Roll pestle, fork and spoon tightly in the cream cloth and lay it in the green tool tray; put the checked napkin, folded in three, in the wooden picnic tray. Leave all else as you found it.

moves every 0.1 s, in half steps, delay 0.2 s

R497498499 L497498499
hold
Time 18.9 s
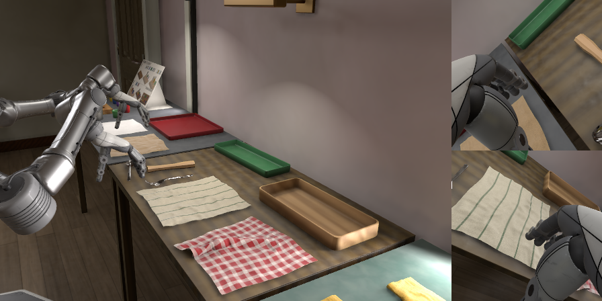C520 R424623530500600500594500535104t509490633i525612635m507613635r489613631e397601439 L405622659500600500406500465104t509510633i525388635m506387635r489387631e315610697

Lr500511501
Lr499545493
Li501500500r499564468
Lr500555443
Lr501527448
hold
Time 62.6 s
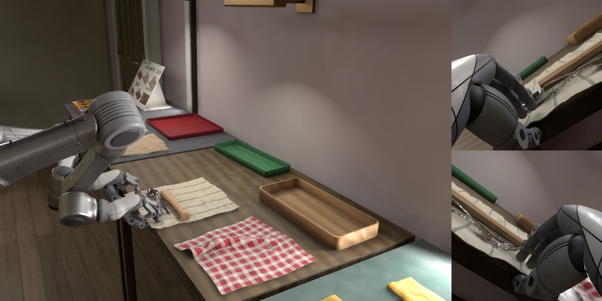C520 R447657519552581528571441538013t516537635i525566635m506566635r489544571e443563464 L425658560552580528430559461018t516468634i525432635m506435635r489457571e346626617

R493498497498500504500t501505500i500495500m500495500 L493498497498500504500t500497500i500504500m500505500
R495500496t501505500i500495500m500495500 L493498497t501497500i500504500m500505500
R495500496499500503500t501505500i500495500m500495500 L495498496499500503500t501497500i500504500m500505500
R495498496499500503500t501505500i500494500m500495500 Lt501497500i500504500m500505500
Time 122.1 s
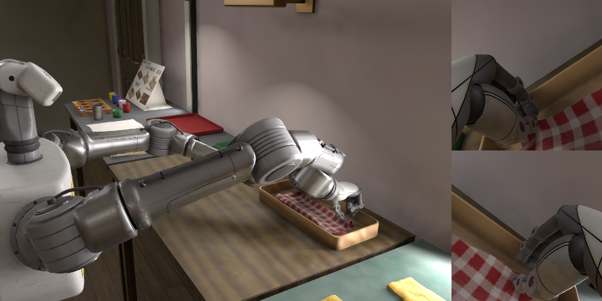C520 R594647520529594519579465550014t516535634i525566635m507566635r489544571e522565430 L569647564530594518421535450008t517460633i526437635m506435634r489457570e447604567

R466428458490502514500t498490500i500510500m500510500 L453426484493502515500t498511500i500489500m500490500e482438520
R456426447488502521500t498490500i500510500m500510500 L436424481489502520500t498511500i500488500m500489500
R452428441487502524500 L429426478486504522500
R452430438485502525500 L429430478484504523500
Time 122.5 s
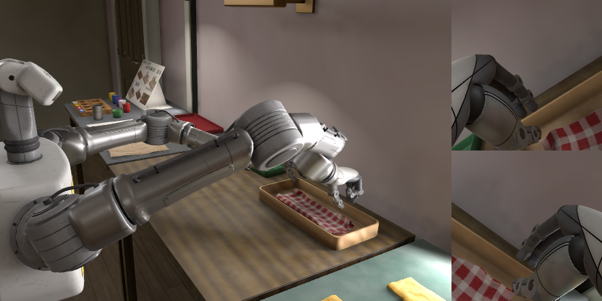C520 R588632512521597513583475550033t515526634i525575635m507575635r489544571e521555419 L559632561522597514418526450032t515473634i526426636m507425635r489457572e442592572

R458440449488502521500t500499500 L439440482488502521500
R469456463491502516500 L457456486490502517500e487456502
R482474478492500510500 L474474491494502512500e496472498
R492490491496500505500 L488488496
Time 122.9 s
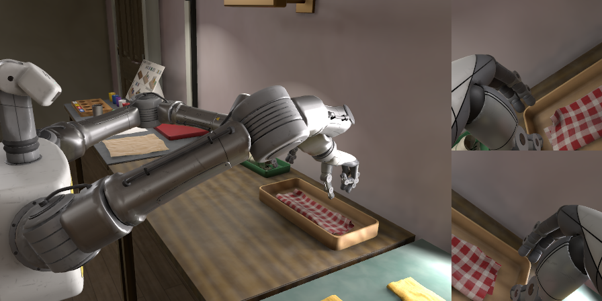C520 R579619501508600505586490550040t514523634i525578635m507579635r489544571e520548408 L546620557509599504414510450039t514477634i526422636m507422635r489457572e436581575

R496496498
hold
hold
hold
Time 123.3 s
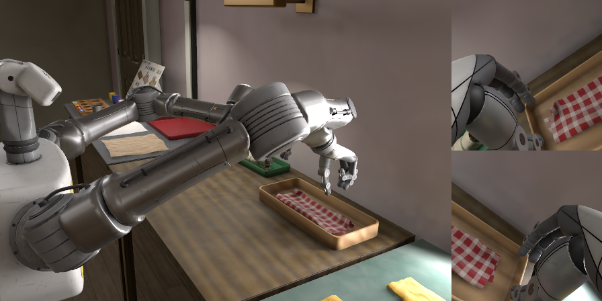C520 R578618500506600504586493550040t514523634i525578635m507579635r489544571e520547407 L545618556507600503414507450039t514477634i526422636m507422635r489457572e436580575

hold
R499498498
hold
R498498497
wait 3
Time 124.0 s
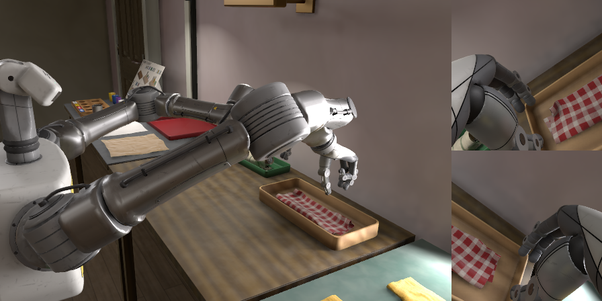C520 R578618499506600504586493550040t514523634i525578635m507579635r489544571e520547406 L545618556507600503414507450039t514477634i526422636m507422635r489457572e436580575

hold
hold
hold
hold
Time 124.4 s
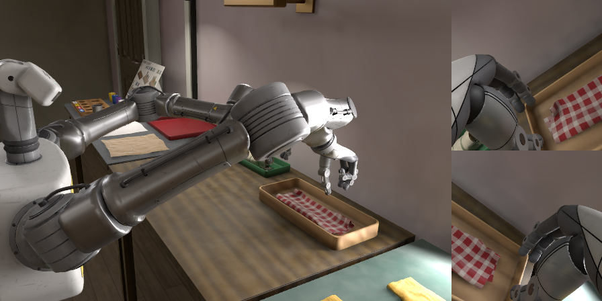C520 R578618499506600504586493550040t514523634i525578635m507579635r489544571e520547406 L545618556507600503414507450039t514477634i526422636m507422635r489457572e436580575

hold
hold
hold
hold
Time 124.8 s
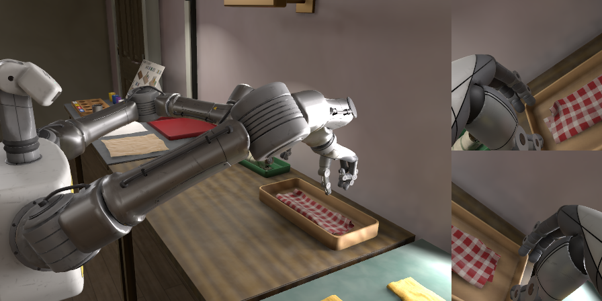C520 R578618499506600504586493550040t514523634i525579635m507579635r489544571e520547406 L545618556507600503414507450039t514477634i526422636m507422635r489457572e436580575

done
